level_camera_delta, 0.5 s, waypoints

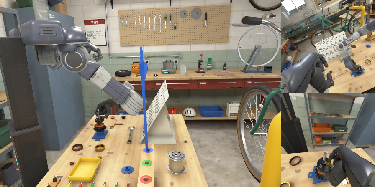R -249 433 1079, -27 86 -44, -86 -1 51, 3, tips 18 33 107, 18 58 108, 7 44 65, -10 42 59, -21 40 53. L -300 124 1264, -1 96 -27, -100 0 3, 9, tips 18 -30 106, 18 -65 108, 6 -44 74, -10 -41 66, -22 -40 59. Base. Camera 1393, -1 26 97, 100 3 0

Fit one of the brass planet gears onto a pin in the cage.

R500501500500500500506t500495501i500505499m500501499r500500500l500501500 L500500500t500500500i500500500m500500500r500500500l500500500 B500500500
